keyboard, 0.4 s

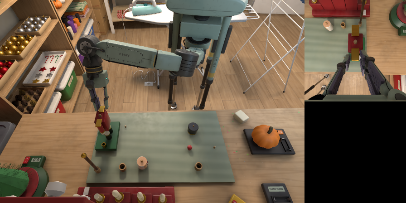R -242 577 444, 0 92 -39, -100 0 0, 27. Camera 1651, -3 78 62, 100 4 0

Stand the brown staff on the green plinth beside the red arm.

> r7 z2
